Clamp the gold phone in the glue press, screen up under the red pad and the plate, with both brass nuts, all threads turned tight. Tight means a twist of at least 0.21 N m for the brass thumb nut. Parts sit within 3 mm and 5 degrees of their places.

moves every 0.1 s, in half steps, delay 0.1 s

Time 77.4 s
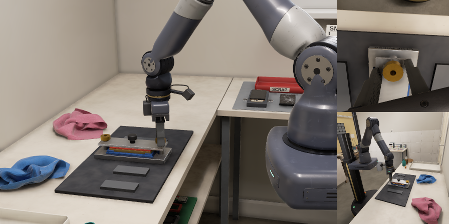C519 R486628558501600500509500400038e522498531

R501498498500382500500
R500498500500382500500
R500498500500380500500
R502500501500382500500
R503500499500380500500
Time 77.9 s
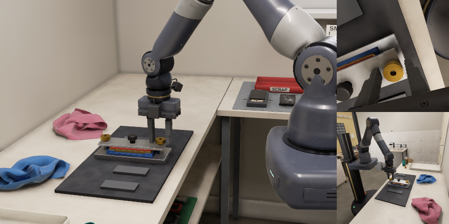C519 R486628558501600500597499475038e522498531

R503498499500380500500
R500498500500380500500
R500500500500384500500
R501500498500382500500
R503498499500382500500
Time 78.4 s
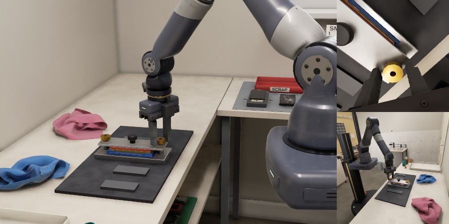C519 R486628558501600500564500577038e522498531

R503498499500380500500
R500498500500382500500
R500500500500382500500
R501500498502382501500
R503498499502382501500
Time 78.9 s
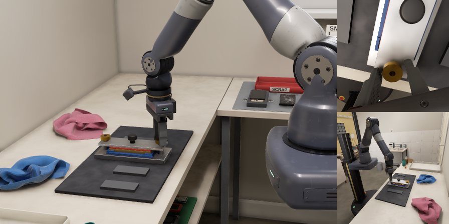C519 R486628558501600500470501595038e522498531

R502498501500382500500
R500498500500382500500
R501500498500382500500
R501500498502390501479
R502500501502432501500
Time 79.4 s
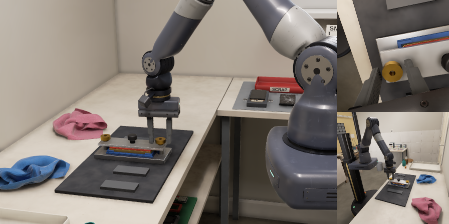C519 R486628558500600500401501514038e522498531

R502498501500484500500
R500498500500546500500
R500498500500594500500
R500498500500614500500
R500498500500618500500
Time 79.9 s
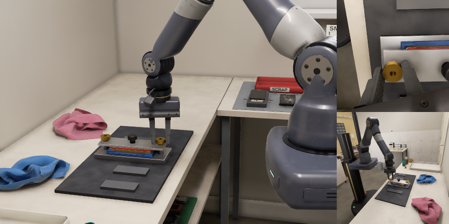C519 R486628558501600500400501498029e522498531

R500498500500618500500
R500498500500618500500
R500498500500620500500
R500498500500616500500
R500498500500618500500
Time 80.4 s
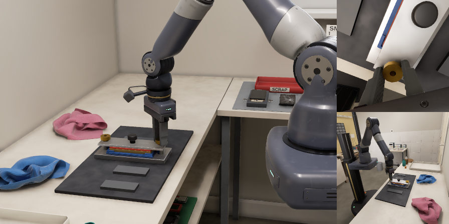C519 R486628558501600500464500593029e522498531

R500498500499618502500
R500498500499620502500
R500498500500620500500
R500498500500618500500
R500498500500618500500
